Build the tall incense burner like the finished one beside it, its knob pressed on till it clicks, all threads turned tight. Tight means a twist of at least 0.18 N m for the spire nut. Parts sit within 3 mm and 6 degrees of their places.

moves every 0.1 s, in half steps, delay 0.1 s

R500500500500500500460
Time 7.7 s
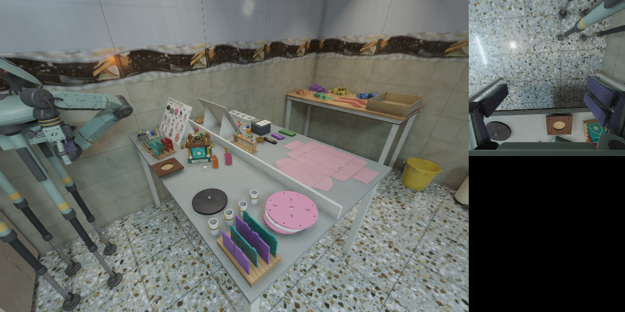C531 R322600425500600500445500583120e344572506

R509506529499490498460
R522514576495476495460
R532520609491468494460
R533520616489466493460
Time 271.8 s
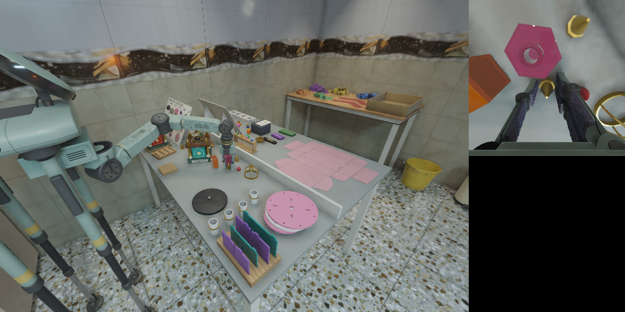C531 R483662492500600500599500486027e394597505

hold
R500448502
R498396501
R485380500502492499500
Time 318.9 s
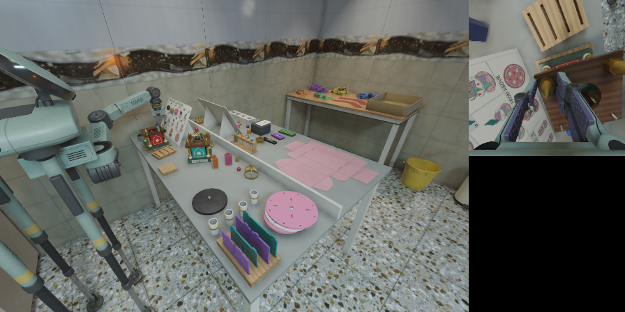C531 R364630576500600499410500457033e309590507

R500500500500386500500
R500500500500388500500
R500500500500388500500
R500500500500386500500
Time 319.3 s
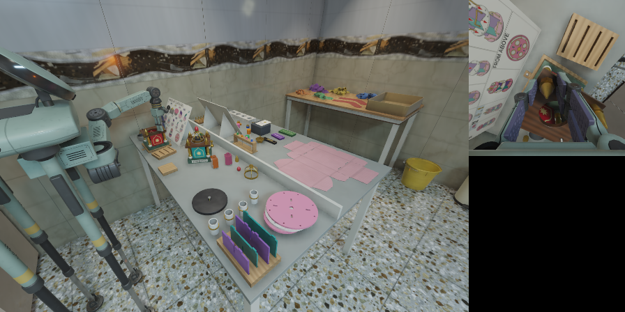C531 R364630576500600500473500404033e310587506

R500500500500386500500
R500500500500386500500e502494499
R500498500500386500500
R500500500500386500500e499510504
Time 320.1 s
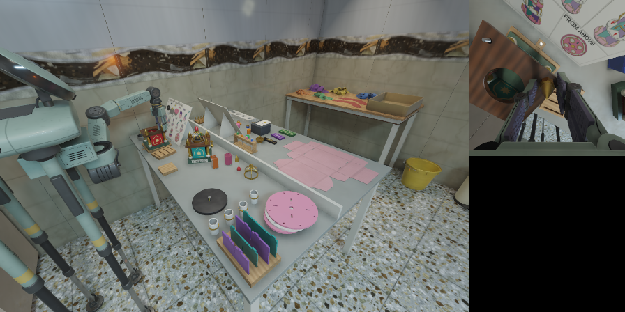C531 R364630576500600500599500486033e310583504

R500502500500384500500
R500498500500384500500e500504502
R500500500500386498500
R500502502500386498500
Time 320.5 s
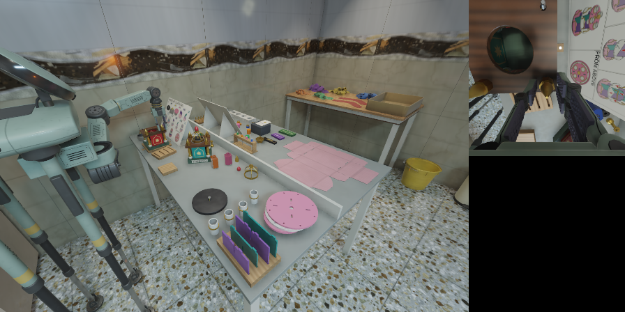C531 R364630576499600500583500556033e310584505

R500498500500388500500e501502502
R500500498498404500481
R500502500498446500500e499510504
hold
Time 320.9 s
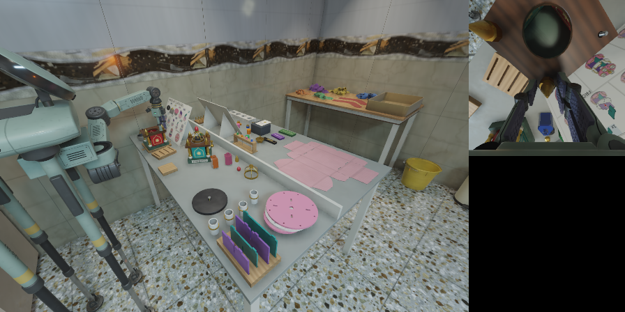C531 R364630576500600500506500600033e310584505

R500500500
hold
hold
hold
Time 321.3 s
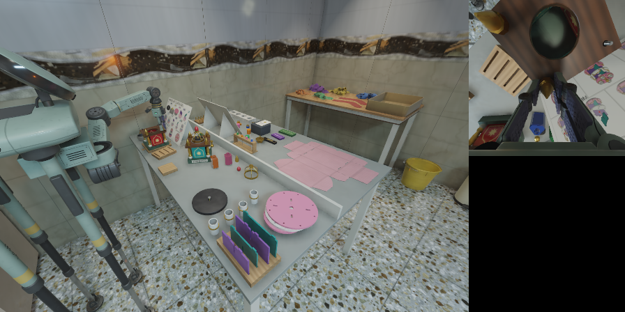C531 R364630576500600500499500600024e310585505

hold
R500500500500518500500
R500500500500562500500
R500500500500598500500
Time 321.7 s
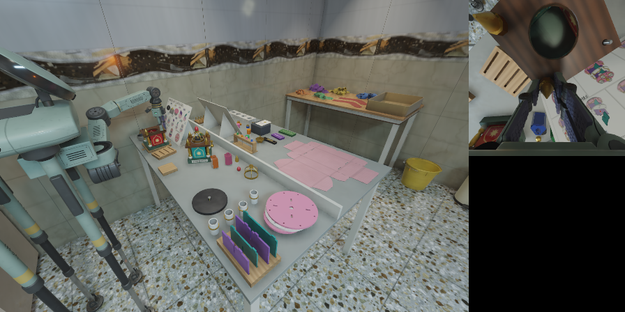C531 R364630576500600500505500600023e310585505

R500500500500610500500
R500500500500612500500
R500500500500614500500
R500500500500616500500
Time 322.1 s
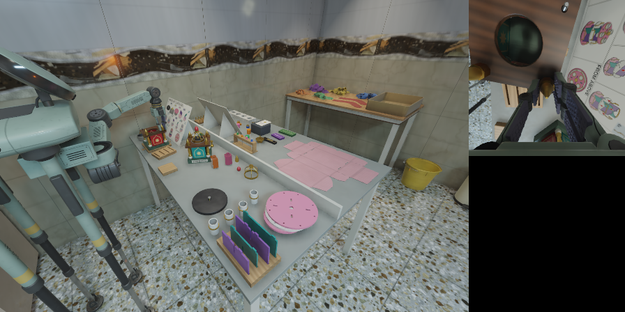C531 R364630576500600500573500568023e310589507

R500500500502616500500
R500500500500614500500
R500500500500616500500
R500500500500616500500
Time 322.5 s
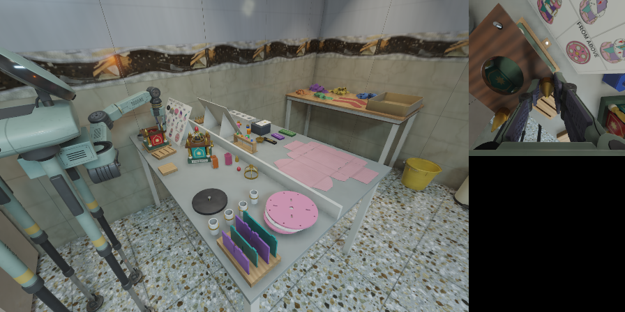C531 R364630576500600500599500489023e310592508

R500500500500616500500
R500500500500616500500e499496498
R500500500500614500500
R500500500500614500500
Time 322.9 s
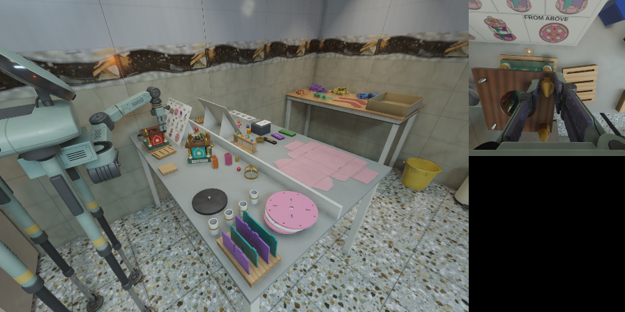C531 R364630576500600500556500417023e309593508

R500500500500616500500
R500500500500612500500
R500502500500614500500e499488496
R500502500500616500500
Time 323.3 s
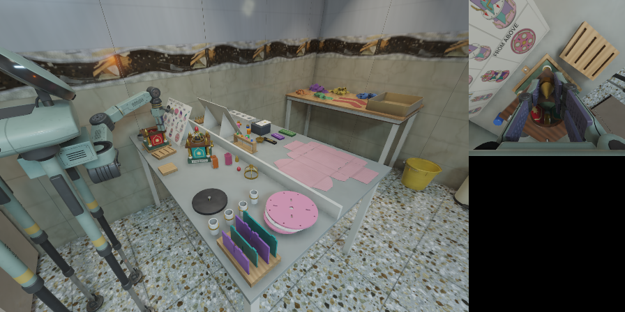C531 R364630576500600500475500403023e309595509

R500502500500616500500
R500502500500614500500
R500502500500614500500e500504500
R500502500500614500500e500484494
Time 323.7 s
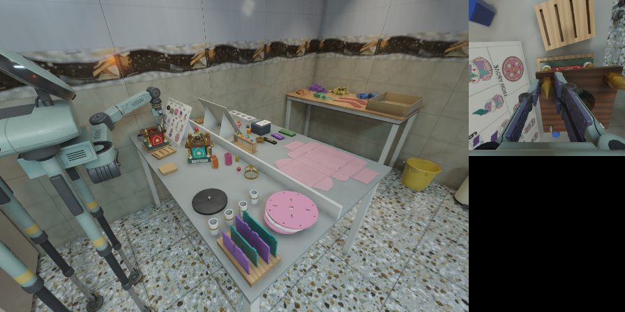C531 R364630576500600500410500457023e309594508

R500502500500616500500
R500502500500596500500
R500502500500554500500
R500502500500516500500
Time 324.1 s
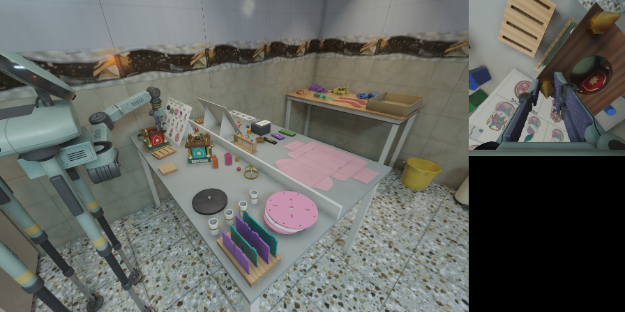C531 R364630576500600500406500535023e309593508

hold
hold
R500502500500500500510
hold
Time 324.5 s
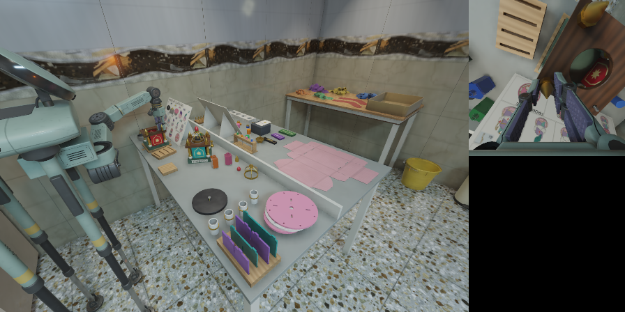C531 R364630576500600500409500542023e309593508

R500500500
hold
R500498500500482500500
R500498500500438500500
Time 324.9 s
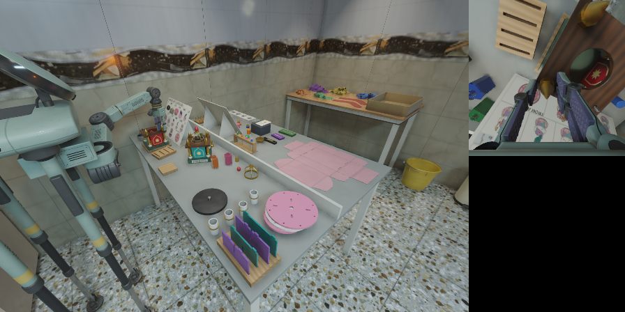C531 R364631576500600500409500542034e309594508

R500498500500402500500
R500500500500390500500
R500500500500388500500
R500498500500386500500
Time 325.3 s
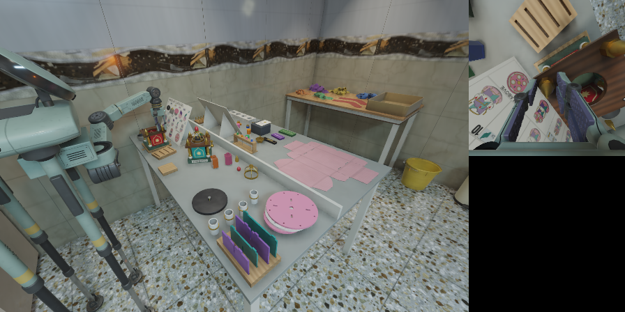C531 R364630576500600500402500482034e309592508

R500498500500388500500
R500500500500388498500
R500498500500388498500
R500500500500386500500
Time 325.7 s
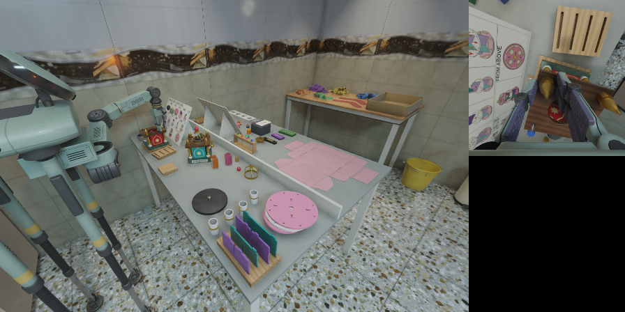C531 R364630576500600500448500414034e309588506

R500500500500388500500e504476493
R500500500500386500500
R500498500500386500500e500496498
R500500500500386500500
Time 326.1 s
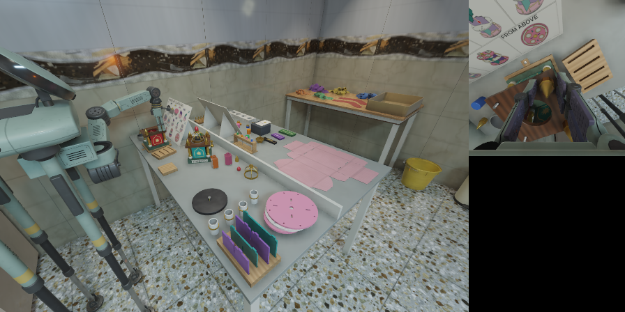C531 R364630576500600500530500405034e310584505

R500502500500386500500e500498498
R500498500500386500500e498508501
R500500500500388498500
R500502500500388500500
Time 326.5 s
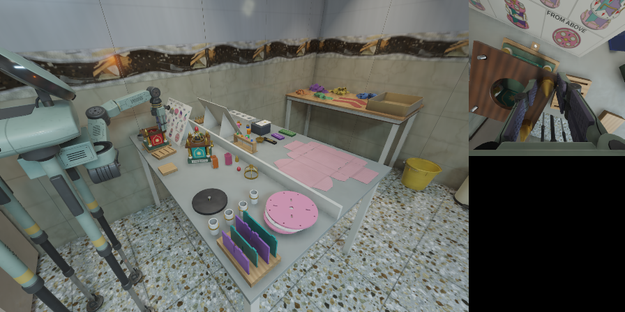C531 R364630576500600500587500451034e310585505

R500500500500388500500e501504502
R500498500500390500500
R500502500498390500500
R500498500500388500500e500502502
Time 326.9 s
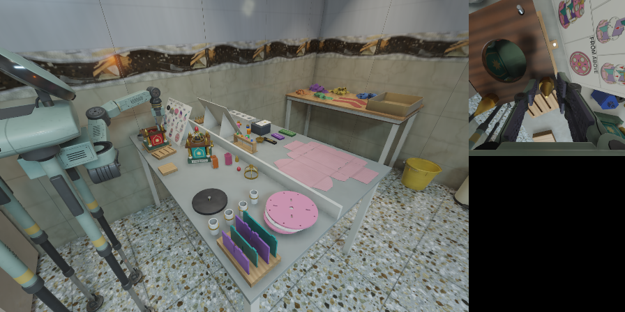C531 R364630576500600500591500542034e310585505

R500500500500386500500
R500502500500386500500e499498498
R500500500500388500500e500504500
R500500500500388500500e500508502
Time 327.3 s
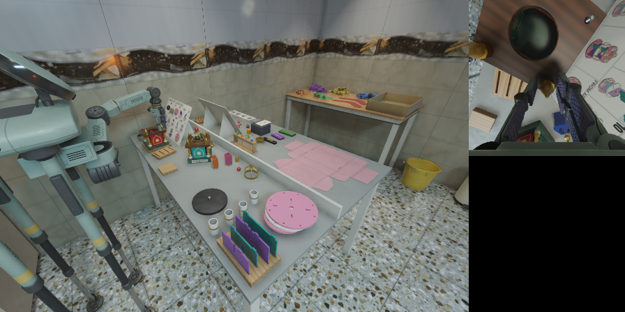C531 R364630576500600500528500596034e310584505

R500500500500406500480
R500498500500450500500
R500498500500484500500
hold
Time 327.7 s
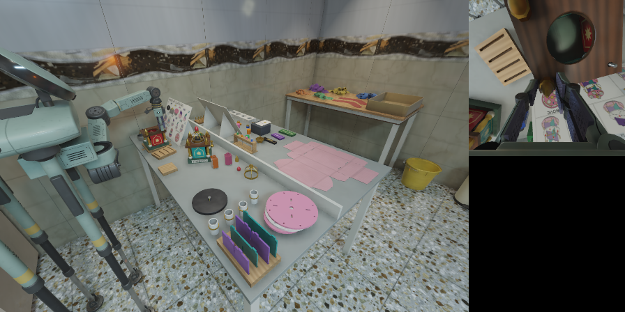C531 R364630576500600500466500594028e310584505

hold
hold
hold
hold
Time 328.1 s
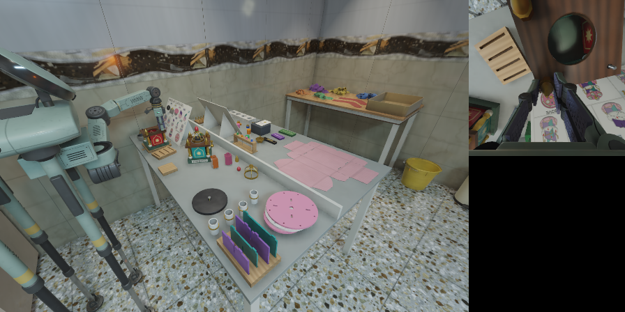C531 R364630576500600500464500593024e310584505

R500502500500518500500
R500502500500562500500
R500502500500598500500
R500502500500610500500
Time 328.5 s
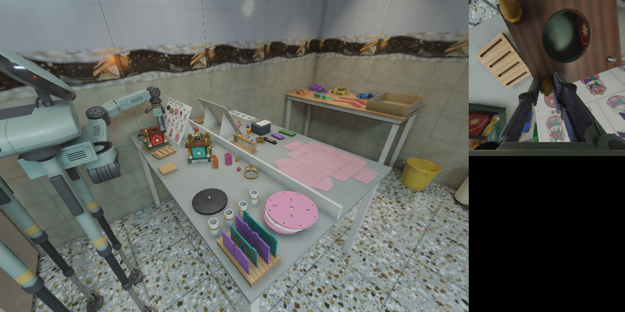C531 R364630576500600500484500599023e310585505

R500502500500612500500
R500502500500612500500
R500502500500616500500
R500502500500616500500
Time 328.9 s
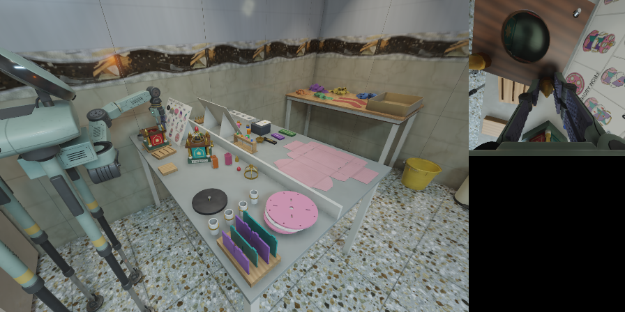C531 R364630576500600500562500579023e310588506

R500502500500612500500
R500502500500614500500
R500502500500612500500
R500502500500612500500
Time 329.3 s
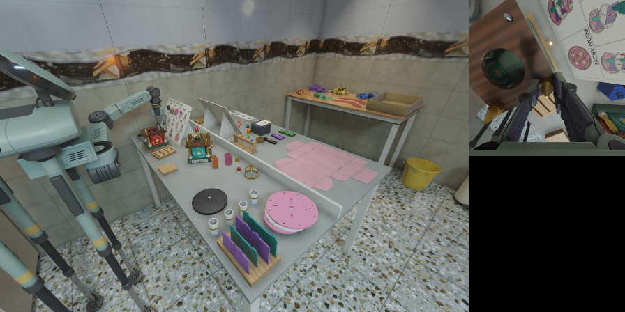C531 R364630576500600500600500505023e310591507

R500502500500612500500
R500502500500612500500e497496497
R500502500500614500500
R500502500500614500500
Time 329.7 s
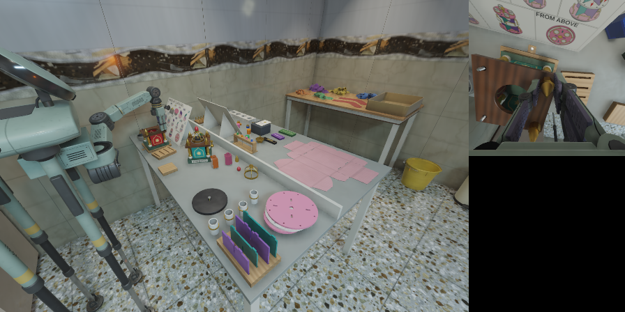C531 R364630576500600500570500429023e310593508

R500502500500612500500
R500502500500614500500
R500502500500612500500e498490493
R500502500500614500500
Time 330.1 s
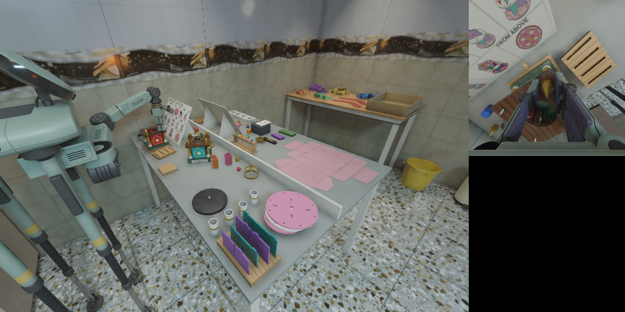C531 R364630576500600500493500400023e310594509

R500502500500612500500
R500502500500614500500
R500502500500612500500e497500497
R500502500500614500500e498486493
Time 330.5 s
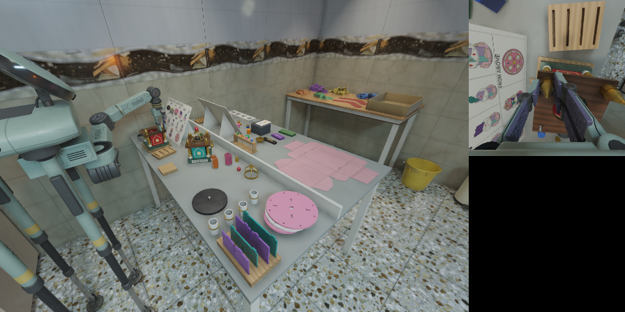C531 R364630576500600500421500439023e310594508

R500502500500612500500
R500502500500610500500
R500502500500594498500
R500502500500552498500
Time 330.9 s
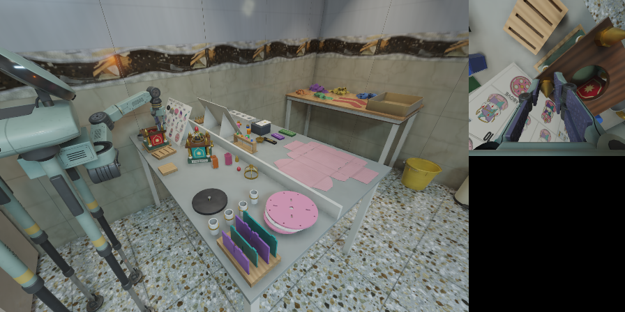C531 R364630576500600500402500519023e310593508

hold
R500502500500502500500
hold
R500502500500500500510
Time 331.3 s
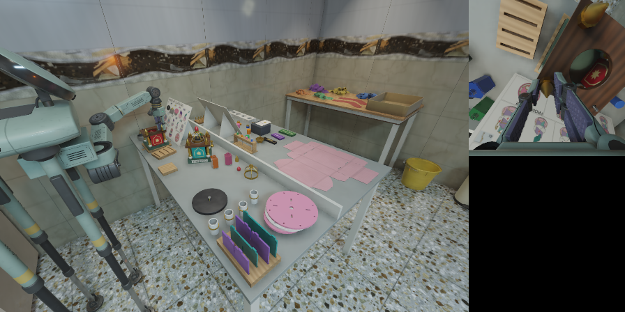C531 R364630576500600500409500541023e309594508

hold
hold
hold
R500500500500482500500
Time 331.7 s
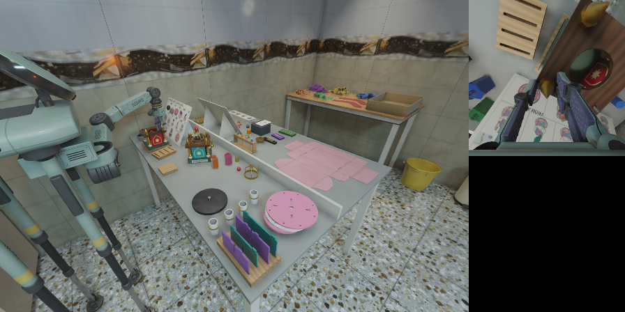C531 R364630576500600500409500541033e309594508

R500500500500438500500
R500500500500402500500
R500498500500390500500
R500500500500386500500
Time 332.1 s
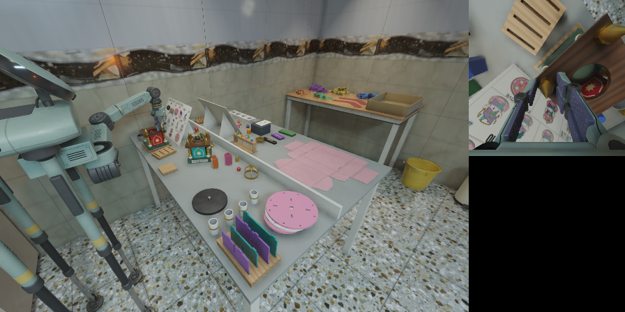C531 R364630576500600500401500512034e309593508

R500500500500388500500
R500500500500388500500
R500500500500386500500
R500500500500386498500
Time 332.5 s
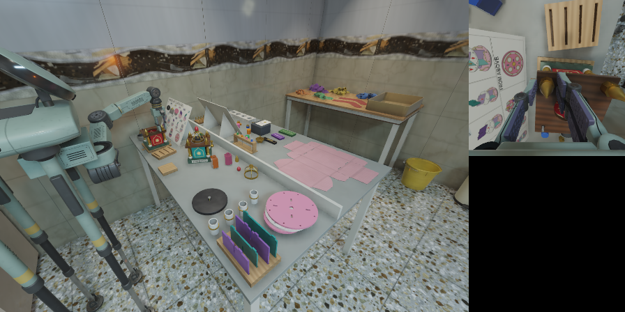C531 R364630576500600500432500427034e309590507

R500498500500388500500
R500500500500388500500e504476493
R502500500500388500500
R500500500500388500500
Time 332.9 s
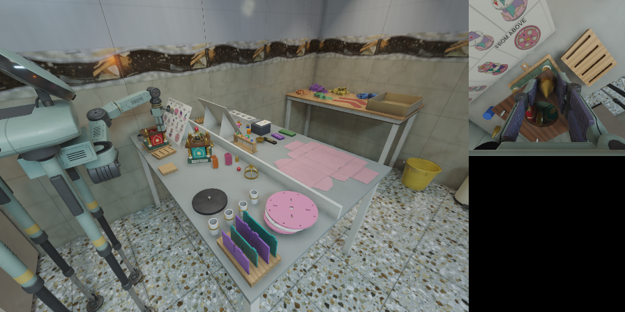C531 R364630576500600500511500401034e310586506

R500500500500386500500e500498498
R500500500500390500500
R500500500500386500500e499496498
R500498500500388500500e497508503
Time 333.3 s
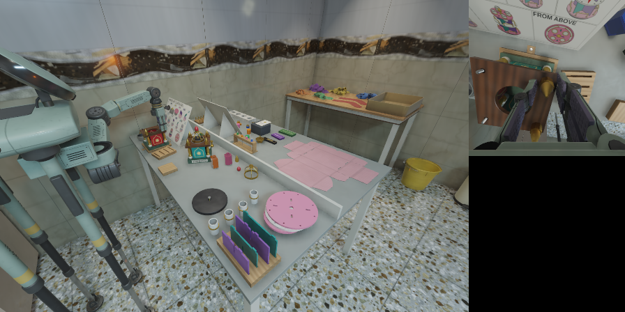C531 R364630576500600500582500442034e310584505

R500500500500384500500
R500502502500386500500
R500500500500386500500e498502500
R500500500500388500500e499510504
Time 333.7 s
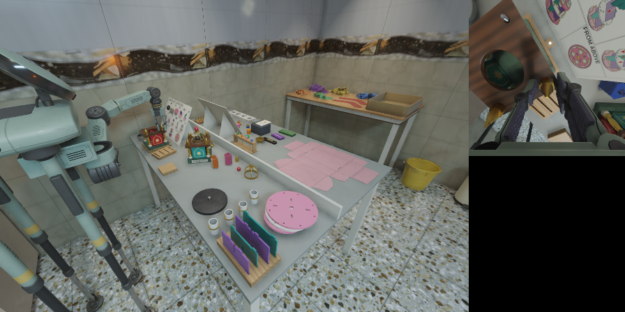C531 R364630576500600500599500512034e310583505

R500502500500388500500
R500498500500388500500e500498498
R500498500500386500500e498506501
R500502500500386500500
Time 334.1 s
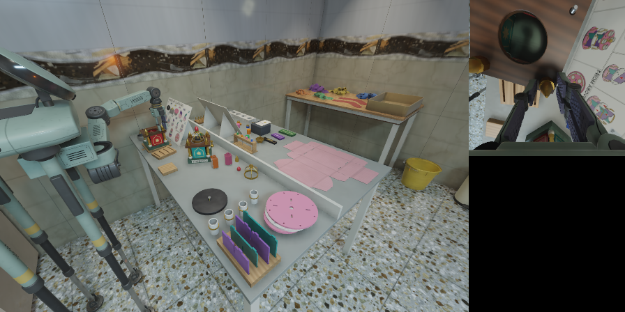C531 R364630576500600500549500587034e310584505

R500500500500388500500e498502500
R500498500500404500480e499510504
R500500500500446500500
hold
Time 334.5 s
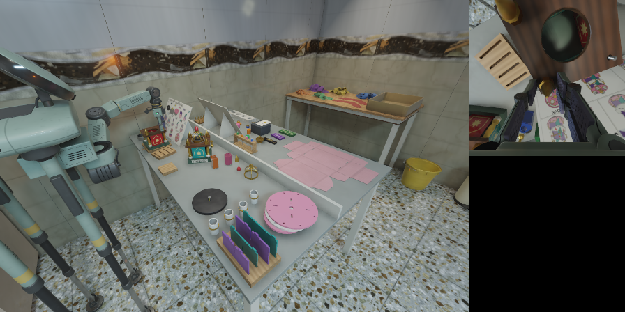C531 R364630576500600500471500596034e310585505

hold
hold
hold
hold
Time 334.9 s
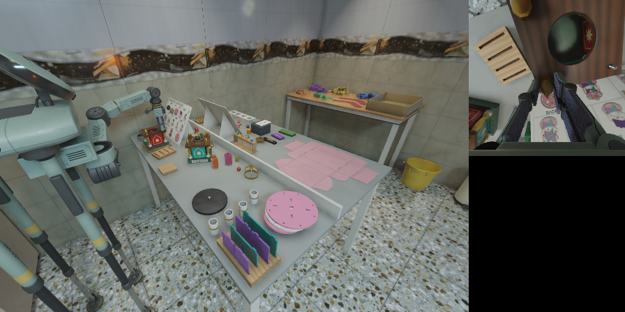C531 R364630576500600500464499593024e310585505

hold
R500502500498518500500
R500502500500560500500
R500502500500598500500
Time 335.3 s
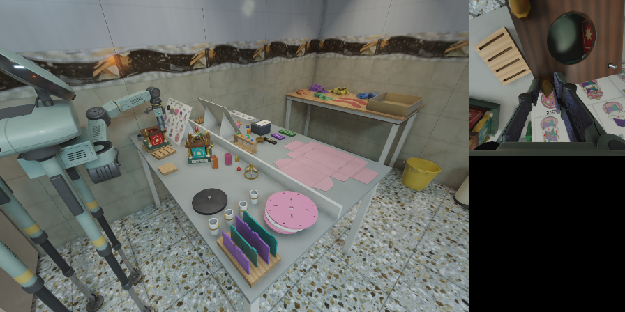C531 R364630576500600500465500594023e310585505

R500502500500610500500
R500502500500614500500
R500502500500612500500
R500502500500614500500
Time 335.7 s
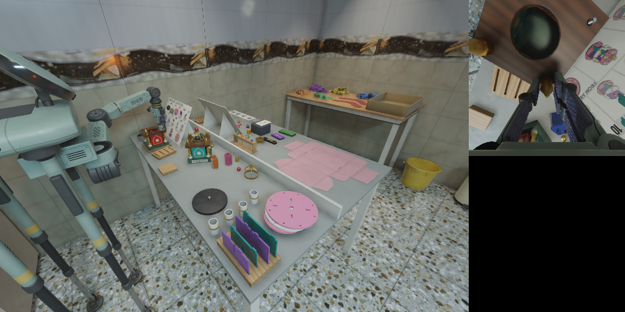C531 R364630576500600500544500590023e309588506

R500502500500614500500
R500502500500614500500
R500502500500614500500
R500502500500614500500
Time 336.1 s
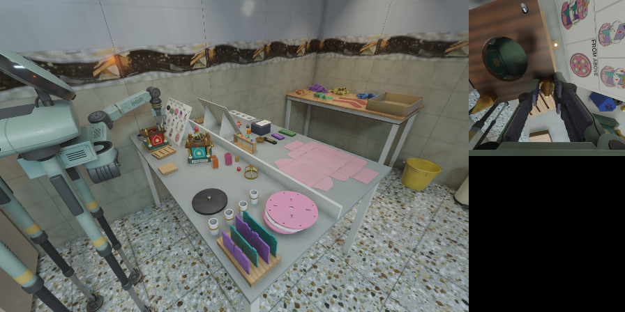C531 R364630576500600500596500527023e309592507

R500502500500614500500
R500502500500612500500e499498498
R500502500500614500500
R500502500502612500500
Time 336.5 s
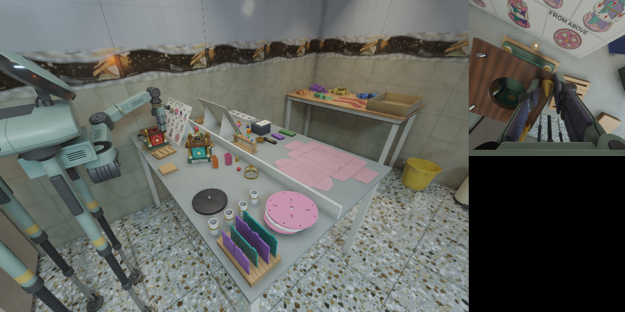C531 R364630576500600500584500445023e309593508

R500502500502612500500
R500502500500614500500
R500502500500616500500e499488496
R500502500500614500500
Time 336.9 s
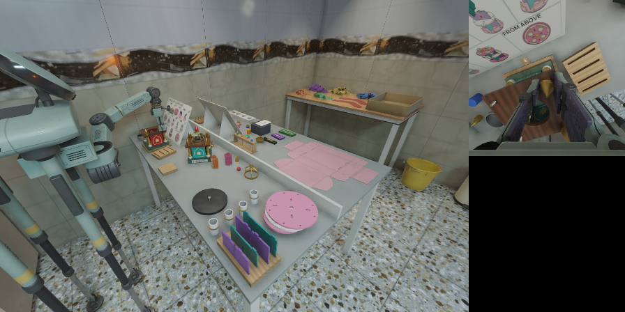C531 R364630576500600500515500401023e309595509

R500502500500612500500
R500502500500612500500
R500502500502612500500e498502500
R500502500502614500500e499486496
